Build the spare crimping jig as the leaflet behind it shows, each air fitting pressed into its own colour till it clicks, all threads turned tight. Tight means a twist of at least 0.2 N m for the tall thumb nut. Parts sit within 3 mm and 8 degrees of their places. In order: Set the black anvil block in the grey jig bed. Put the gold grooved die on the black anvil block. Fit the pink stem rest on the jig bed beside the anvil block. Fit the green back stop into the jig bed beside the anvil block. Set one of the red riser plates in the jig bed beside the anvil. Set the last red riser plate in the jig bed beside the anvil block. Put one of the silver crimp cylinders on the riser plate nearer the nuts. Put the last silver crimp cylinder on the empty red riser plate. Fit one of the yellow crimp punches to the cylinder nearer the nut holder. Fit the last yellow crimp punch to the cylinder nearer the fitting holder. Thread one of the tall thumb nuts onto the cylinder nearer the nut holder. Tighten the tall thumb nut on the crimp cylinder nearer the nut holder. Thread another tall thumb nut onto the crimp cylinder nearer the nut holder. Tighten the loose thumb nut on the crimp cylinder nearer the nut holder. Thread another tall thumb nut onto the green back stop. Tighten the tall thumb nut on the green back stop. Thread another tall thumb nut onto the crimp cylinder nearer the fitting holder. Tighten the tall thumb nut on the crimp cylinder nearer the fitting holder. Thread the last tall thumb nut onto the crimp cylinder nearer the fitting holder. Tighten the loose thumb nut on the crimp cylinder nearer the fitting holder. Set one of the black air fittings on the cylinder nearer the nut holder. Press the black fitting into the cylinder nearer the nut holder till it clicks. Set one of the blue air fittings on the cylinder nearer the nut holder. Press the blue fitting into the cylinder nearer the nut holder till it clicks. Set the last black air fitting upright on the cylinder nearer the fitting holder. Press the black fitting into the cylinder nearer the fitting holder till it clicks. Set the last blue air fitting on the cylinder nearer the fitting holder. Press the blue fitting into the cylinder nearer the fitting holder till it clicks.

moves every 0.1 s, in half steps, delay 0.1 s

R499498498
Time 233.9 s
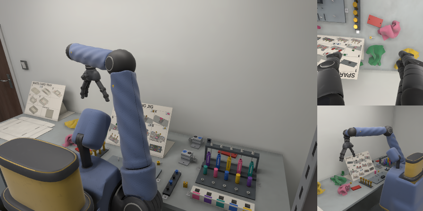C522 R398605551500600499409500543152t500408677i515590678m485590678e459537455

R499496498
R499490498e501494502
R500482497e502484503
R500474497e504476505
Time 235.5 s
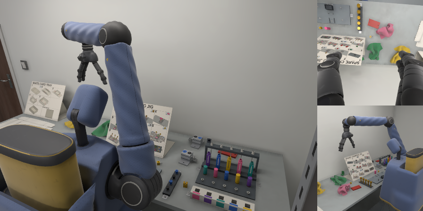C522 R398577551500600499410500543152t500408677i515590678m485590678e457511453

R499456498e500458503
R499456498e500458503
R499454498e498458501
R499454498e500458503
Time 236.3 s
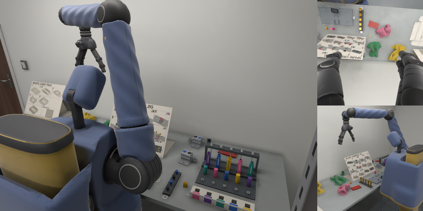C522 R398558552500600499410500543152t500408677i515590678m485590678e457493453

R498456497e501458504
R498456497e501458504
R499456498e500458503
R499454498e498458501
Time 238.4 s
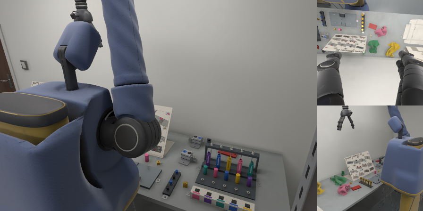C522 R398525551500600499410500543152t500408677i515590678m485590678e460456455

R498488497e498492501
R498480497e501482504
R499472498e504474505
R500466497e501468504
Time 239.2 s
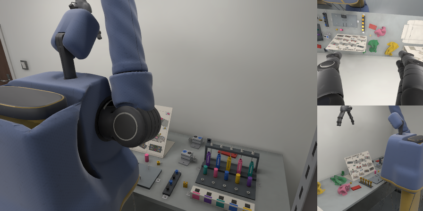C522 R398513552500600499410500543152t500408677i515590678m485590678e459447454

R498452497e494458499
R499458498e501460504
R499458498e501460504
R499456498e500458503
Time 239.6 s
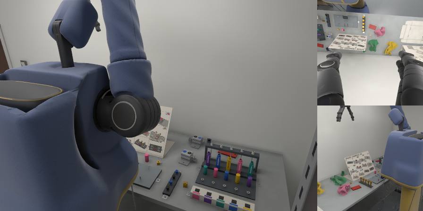C522 R398503552500600499410500543152t500408677i515590678m485590678e457438453

R499454496e498458501
R499456496e500458503
R498454497e498458501
R498456497e500458503
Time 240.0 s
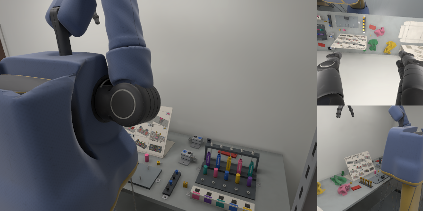C522 R398494552500600499410500543152t500408677i515590678m485590678e457428453

R498458497e502460506
R499454498e500458503
R499454498e500458503
R499452496e498458501
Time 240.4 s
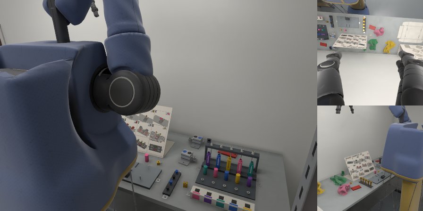C522 R398485552500600499410500543152t500408677i515590678m485590678e457420453

R499456496e500460503
R498456497e500460503
R499460498e502460506
R499456498e501458504
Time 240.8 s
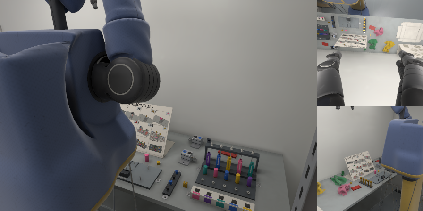C522 R398476552500600499410500543152t500408677i515590678m485590678e457411453

R499454496e500458503
R499452496e498458501
R498454497e498458501
R498456497e500458503
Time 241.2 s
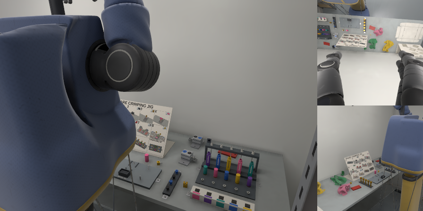C522 R398467552500600499409500543152t500408677i515590678m485590678e457401453

R498458497e501460504
R499458498e501460504
R500454497e500458503
R499454496e500458503
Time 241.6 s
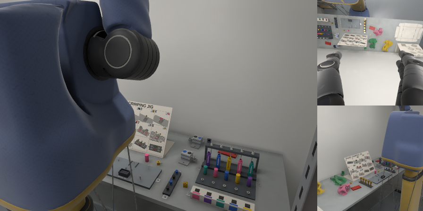C522 R398458552500600499410500543152t500408677i515590678m485590678e457393453

R498454497e500458503
R498456497e500458503
R498458497e504458505
R499464496e514460512
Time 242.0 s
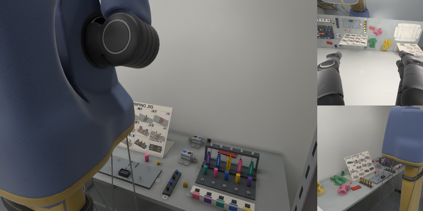C522 R398449552500600499410500543152t500408677i515590678m485590678e457383453

R500474497e514468512
R500482497e506480508
hold
R498494497
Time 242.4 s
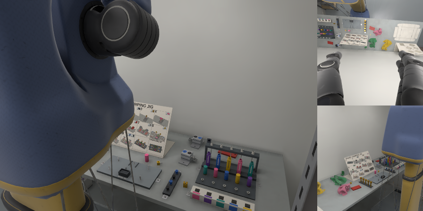C522 R398445552500600499409500543152t500408677i515590678m485590678e460376455

hold
hold
hold
B498503500
B492511500
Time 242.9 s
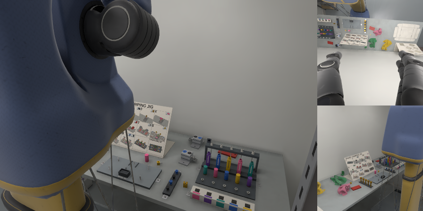C522 R398444552500600499410500543152t500408677i515590678m485590678e459376455

B484521500
B477531500
B470540500
R516500501 B499501500
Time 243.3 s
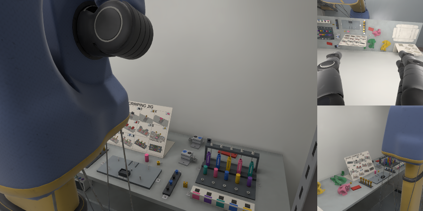C522 R391444550500600499410500543152t500408677i515590678m485590678e453376453

hold
R517500502
hold
hold
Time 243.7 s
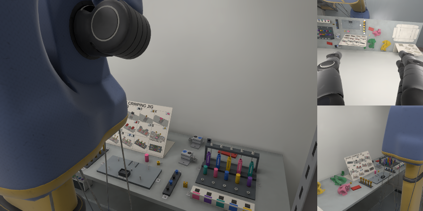C522 R394445551500600499410500543152t500408677i515590678m485590678e455376454

hold
hold
hold
hold
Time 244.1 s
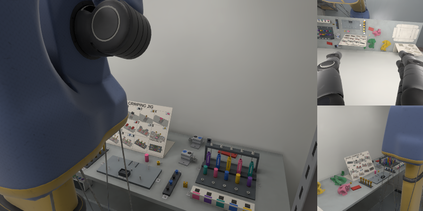C522 R393445550500600499410500543152t500408677i515590678m485590678e455376454

hold
hold
hold
hold
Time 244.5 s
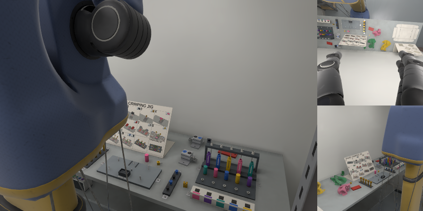C522 R393445551500600499410500543152t500408677i515590678m485590678e455376454

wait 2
R498518497t500508500i500492500m500492500e521502511
R498542497t500512500i500488500m500488500e544506521
R500568497t500511500i500489500m500489500e566516543
R502584499t500509499i500490499m500490499e576526560
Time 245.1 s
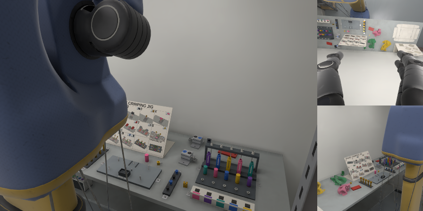C522 R393449550500600499410501543145t500415677i515583679m485583679e459377456

R499596498t500507500i500489500m500489500e579534570
R498604497t500506500i500489500m500489500e572540571
R496606495t500506500i500488500m500488500e564544570
R496606495t500507500i500491500m500491500e553546565
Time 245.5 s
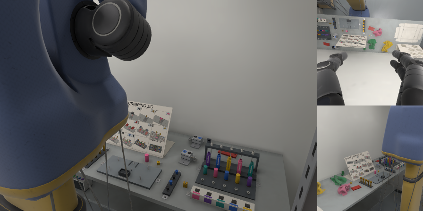C522 R393469551500600499410501543122t500425677i515570678m485570678e473383469

R495606496t500507500i500496500m500496500e547548565
R498606497t500508500i500497500m500497500e540550562
R499606498t500500501i500497500m500497500e534552560
R499608498t500512501i500486500m500486500e527552558
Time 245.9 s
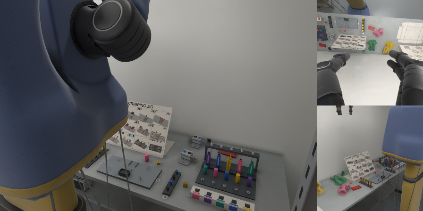C522 R393492550500600499410501543106t500433677i515562678m485562678e482392482

R497604500t500503500i500499500m500499500e526560563
R496600498t500508499i500496500m500496500e524564565
R496600498t500498499i500507500m500507500e520562558
R499604498t500498499e513558553
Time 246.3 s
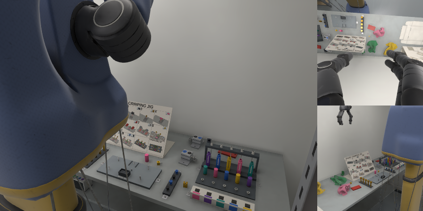C522 R393515551500600499410501543094t500440677i515556678m485556678e487404495

R498606497i500504500m500504500e511558550
R498608497e507558548
R499608498e504560548
R499606498e503562546
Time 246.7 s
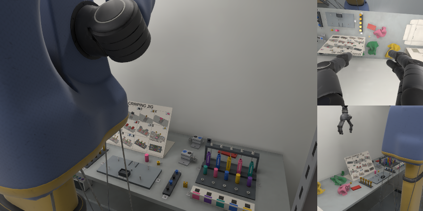C522 R393538550500600499410501543099t500438677i515560678m485560678e488416505

R499604498e500562543
R496600498501500502500e498560540
R498586497e496552534
R498566497
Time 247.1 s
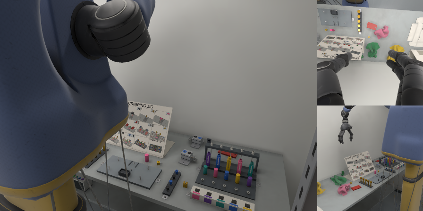C522 R393560551500600499409501543099t500438677i515560678m485560678e487429514

R499536498
R500512497
R500498497
hold
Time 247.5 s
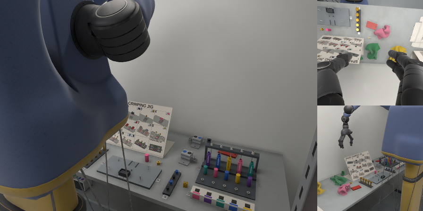C522 R393570551500600499409500543099t500438677i515560678m485560678e486434518

hold
hold
hold
R498496497
R498496497
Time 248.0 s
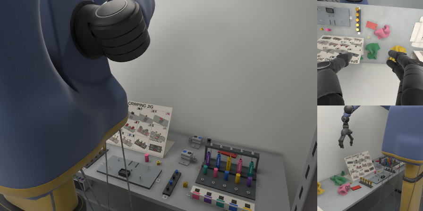C522 R393570550500600499409500543099t500438677i515560678m485560678e486434518

hold
hold
B500502500
B500509500
B500521500
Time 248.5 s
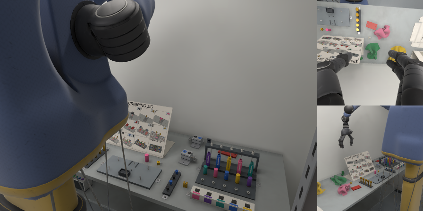C522 R393569550500600499409500543099t500438677i515560678m485560678e486434518

B500534500
B500544500
B500551500
B500557501
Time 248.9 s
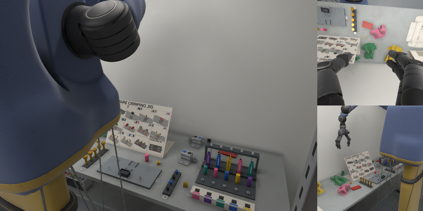C522 R382569556499600499409500543100t500438677i515560678m485560678e473434523

B500559501
B500556500
B500552500
B500545501
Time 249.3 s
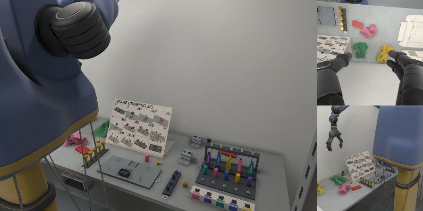C522 R359570566500600499409500542100t500438677i515560678m485560678e453434533

B500535501
B500522500
B500510500
hold
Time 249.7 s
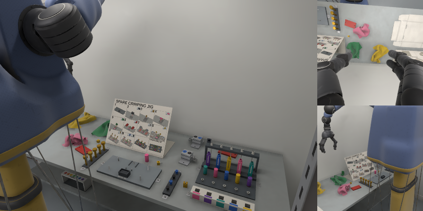C522 R345570573500600499409501542100t500438677i515560678m485560678e439434540

hold
hold
hold
hold
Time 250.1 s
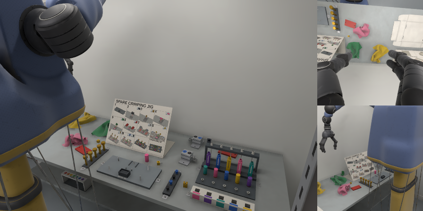C522 R346569572500600499409500542100t500438677i515560678m485560678e439434540

hold
hold
hold
hold
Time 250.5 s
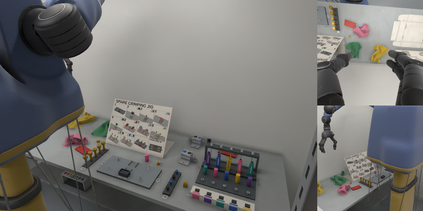C522 R345569572500600499409500542100t500438677i515560678m485560678e438434540

B496500500
B485500500
B469500500
B456500500
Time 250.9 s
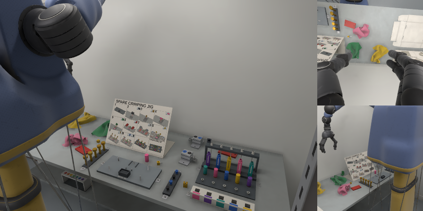C522 R345570571500600499409500542100t500438677i515560678m485560678e437434538

B447501500
B444501500
B448500500
B458500500
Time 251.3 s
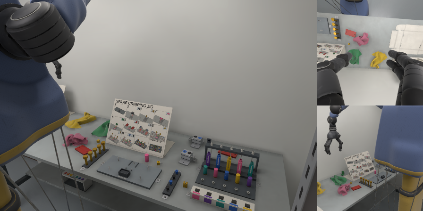C522 R335569550500600500409500542100t500438677i515560678m485560678e428434519

B472500500
hold
hold
hold
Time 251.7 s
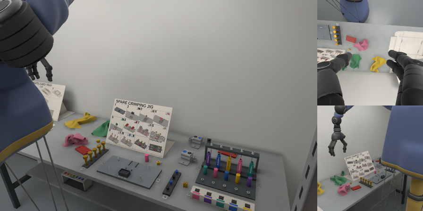C522 R330569539500600500409500542100t500438677i515560678m485560678e423435508

hold
hold
hold
hold
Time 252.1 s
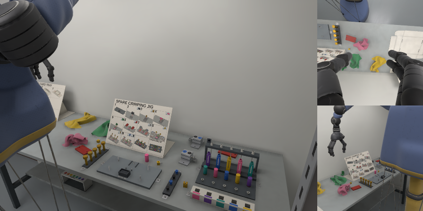C522 R331570541500600499409500542100t500438677i515560678m485560678e424434508

hold
hold
R520490503t500507500i500496500m500496500
R542480503t500514500i500489500m500489500
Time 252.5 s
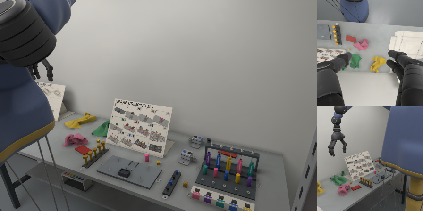C522 R330569540500600499409500542100t500438677i515560678m485560678e423434508

R578482506503502500500i500489500m500489500
R609494507t500508500i500489500m500489500e593490476
R631506510503502500500t500509500i500488500m500488500e608494470
R639510509t500511500i500488500m500488500e613500466
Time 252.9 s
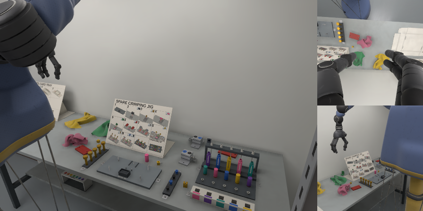C522 R345567542500600500410499543076t500451677i515550678m485550678e437432504

R640516508503502500500t500511500i500488500m500488500e613508463
R637516508t500512500i500487500m500487500e611508460
R635520505503502500500t500512500i500487500m500487500e605512457
R635520505503504500500t500504499i500497499m500497499e600512453
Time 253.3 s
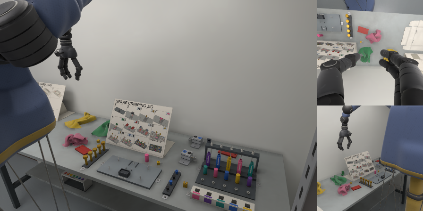C522 R375570545498600502410498544050t500463677i515536679m485536679e461432496

R632522504t500513496i500490497m500490497e595514452
R634522503502502499500t500502499i500498499m500498499e595518450
R635524502504502499500t500512497i500489498m500489498e593522446
R636524499504504499500t500498502i500500501m500500501e590524443
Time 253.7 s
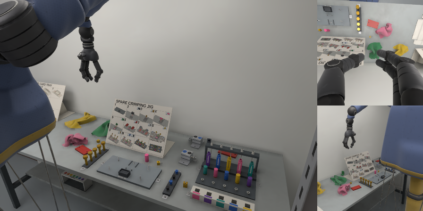C522 R403575546497600504411496546029t500475674i515526677m485526677e482435486

R633526499t500506499i500496499m500496499e584524443
R633528499503504500500t500495503i500504502m500504502e579528442
R632528497504504499500e576528439
R632528494e572528437
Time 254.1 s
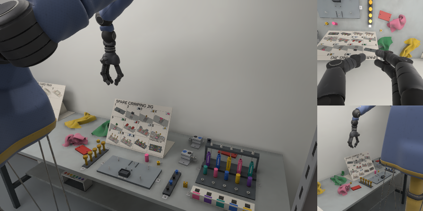C522 R433582546496600506412494548023t500477675i515523677m485523677e501439473

R635530495503502498500t500498500m500501500e569536439
R635532495504504499500e565536437
R632534492504504499500e559534439
R632532492504504499500e559540439
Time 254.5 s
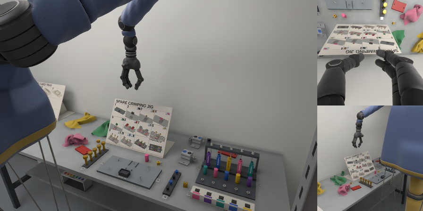C522 R461589545496600508413492549030t500473677i515526678m485526678e515445459

R627532491e574574433
R627534491504504499500e585616424
R629540487e585638420
R632542484504504499500e562610430
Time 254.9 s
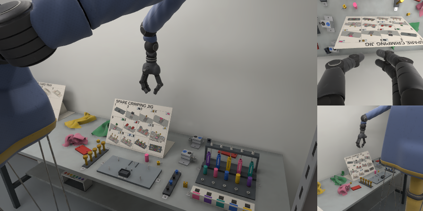C522 R489596544495599511414490551031t500473676i515526678m485526678e530460445

R630544486
R626544486504504499500
R620546486
R623550483504504499500e517538469
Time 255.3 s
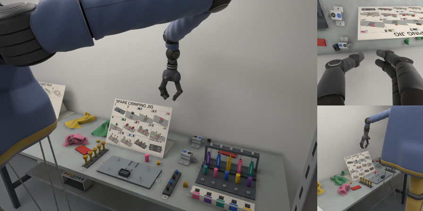C522 R517606541495599513416488552031t500473676i515526678m485526678e541477432

R623556483e513536477
R621560483504502499500e511540484
R618568483504502499500e508546494
R615570482504504499500e506550501
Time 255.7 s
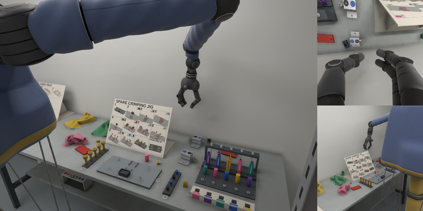C522 R543619538494599515417487554031t500473676i515526678m485526678e544484426

R608580480e503556510
R598586483503502498500e501564517
R583596484506502498500e497568522
R569606485e494580528
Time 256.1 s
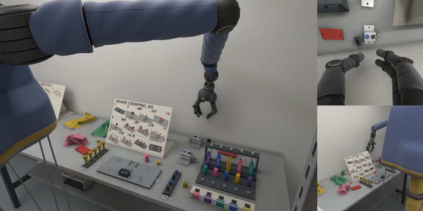C522 R567636534494598517418485555031t500473676i515526678m485526678e544495427

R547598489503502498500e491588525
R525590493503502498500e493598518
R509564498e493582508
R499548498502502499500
